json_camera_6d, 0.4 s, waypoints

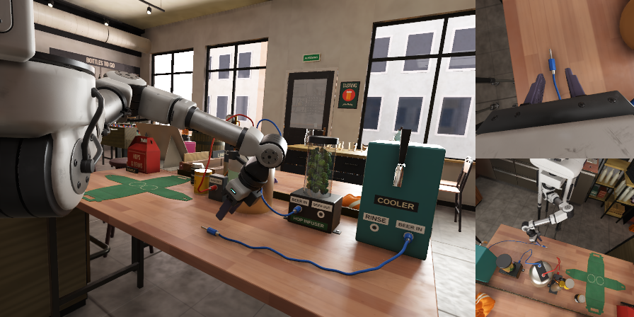R -30 144 707, -49 73 49, 57 -16 81, 41. Camera 327, 6 -99 -15
{"arm": {"position": [-0.030, 0.144, 0.707], "rotation": [-0.666, -0.668, 0.332, 0.566, -0.163, 0.808], "gripper": 0.041}}

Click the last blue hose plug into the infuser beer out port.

{"arm": {"position": [-0.063, 0.143, 0.719], "rotation": [-0.584, -0.713, 0.387, 0.612, -0.074, 0.788], "gripper": 0.041}}
